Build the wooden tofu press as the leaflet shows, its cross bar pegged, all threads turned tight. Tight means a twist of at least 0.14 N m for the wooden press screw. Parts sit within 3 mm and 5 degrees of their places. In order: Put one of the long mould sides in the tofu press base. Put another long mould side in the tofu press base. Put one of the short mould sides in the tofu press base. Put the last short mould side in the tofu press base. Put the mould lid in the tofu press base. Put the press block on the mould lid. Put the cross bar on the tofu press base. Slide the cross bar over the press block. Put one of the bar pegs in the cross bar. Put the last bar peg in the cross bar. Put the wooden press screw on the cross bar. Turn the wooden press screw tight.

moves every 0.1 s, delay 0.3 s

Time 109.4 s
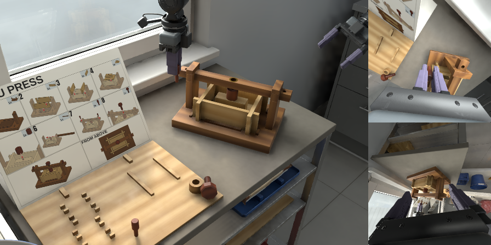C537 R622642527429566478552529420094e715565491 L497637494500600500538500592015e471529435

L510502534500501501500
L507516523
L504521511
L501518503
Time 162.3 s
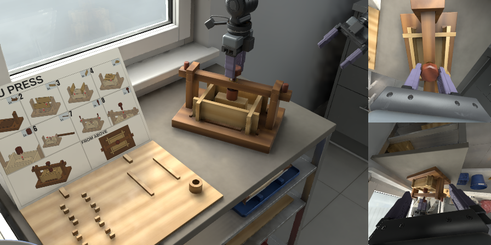C537 R622642527429566478552529420094e715565491 L542644502500600500567500574042e491534467

L500501499500552499500e503489507
L500501499500551500500e501499501
L501501500500551499500e500500500
L500501500500552499500e500503499
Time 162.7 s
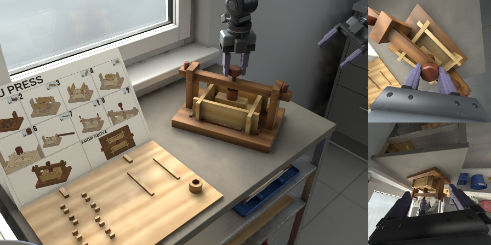C537 R622642527429566478552529420094e715565491 L542645502500600500600500504042e493527473

L500501500500552499500e500500500
L500501500500551499500e500500500
L500501500500551499500e500500500
L500501500500552499500e500500500
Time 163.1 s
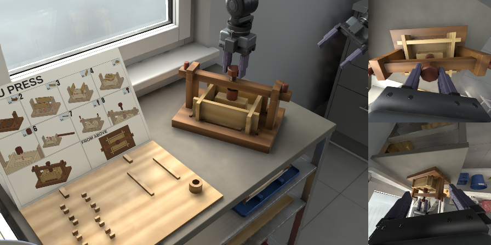C537 R622642527429566478552529420094e715565491 L542645502500600500566500424042e494526473

L500501500500552500500
L500501500500551500500
L500501500500552500500
L500501500500541500500
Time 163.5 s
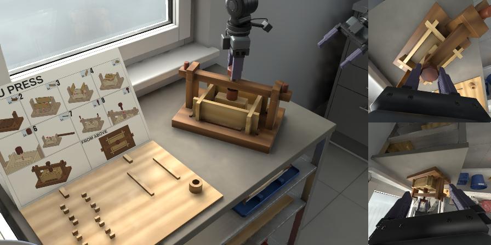C537 R622642527429566478552529420094e715565491 L542645502500600500492500400042e494525474

L501501499500520500500
hold
hold
hold
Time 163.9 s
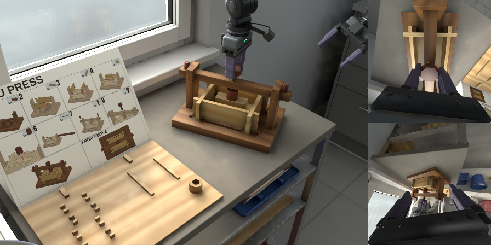C537 R622642527429566478552529420094e715565491 L542645502500600500442500419042e497520478

hold
L500500499499502500521
hold
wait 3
L500500501
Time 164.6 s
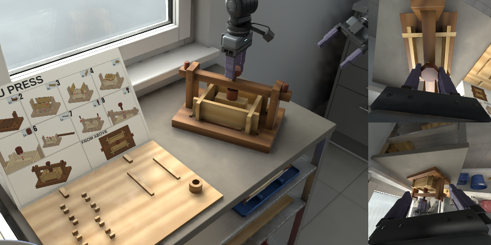C537 R622642527429566478552529420094e715565491 L542645502500600500441500419042e498520478

L500497500
L500491500
L500484501
L500478500
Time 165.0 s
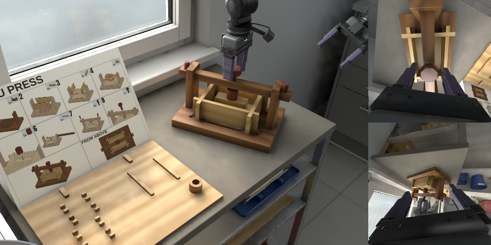C537 R622642527429566478552529420094e715565491 L542645502500600499440499420063e498520478

L500472500
L500468500
L500472500
L500480500
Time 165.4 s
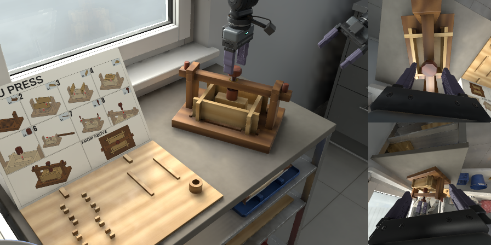C537 R622642527429566478552529420094e715565491 L542638502500600500440500420063e496515478

L500488500
L500495500
hold
hold
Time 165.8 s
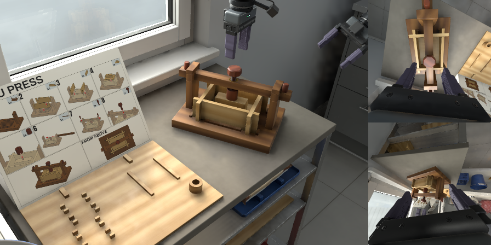C537 R622642527428566478552529420094e715565491 L542626502500600500440500420063e493507476

hold
hold
hold
hold
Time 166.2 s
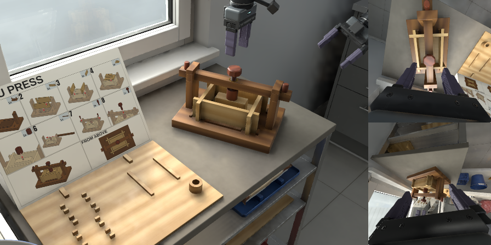C537 R622642527429566478552529420094e715565491 L542625502500600499440499420063e493506476

hold
hold
hold
hold
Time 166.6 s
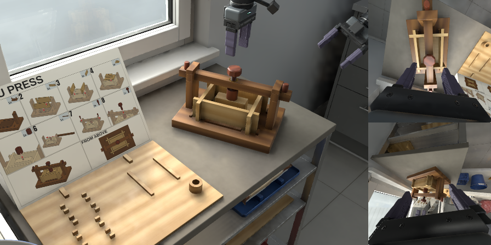C537 R622642527429566478552529420094e715565491 L542625502500600499440499420063e493506476

hold
hold
hold
hold
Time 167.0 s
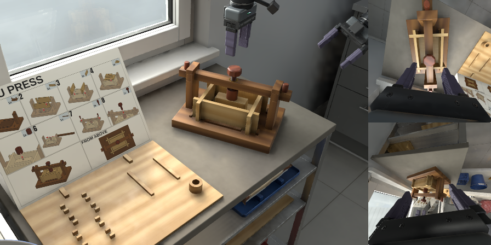C537 R622642527429566478552529420094e715565491 L542625502500600499440499420063e493506476

done
